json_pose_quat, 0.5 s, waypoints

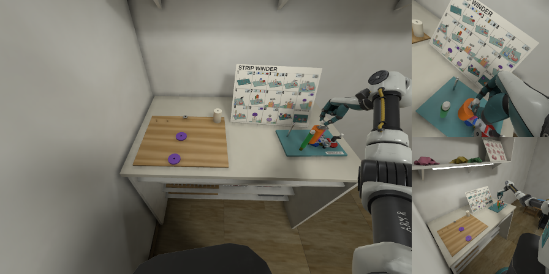R 541 -588 160, -1 21 -98, 100 4 0, 4, tips 16 32 124, 16 59 125, 7 44 64, -10 42 58, -22 40 52. Base. Head -8 43. Camera 101 -18 598, 68 -10 -72, -14 -99 0
{"arm": {"position": [0.541, -0.588, 0.160], "rotation": [0.075, -0.688, -0.718, -0.074], "gripper": 0.004, "thumb": [0.016, 0.032, 0.124], "index": [0.016, 0.059, 0.125], "middle": [0.007, 0.044, 0.064], "ring": [-0.010, 0.042, 0.058], "little": [-0.022, 0.040, 0.052]}, "base": [0.000, 0.000, 0.000], "head": [-0.141, 0.752]}

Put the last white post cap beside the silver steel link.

{"arm": {"position": [0.540, -0.587, 0.141], "rotation": [0.075, -0.687, -0.719, -0.073], "gripper": 0.000, "thumb": [0.016, 0.038, 0.123], "index": [0.017, 0.053, 0.123], "middle": [0.007, 0.044, 0.065], "ring": [-0.010, 0.041, 0.058], "little": [-0.021, 0.040, 0.052]}}
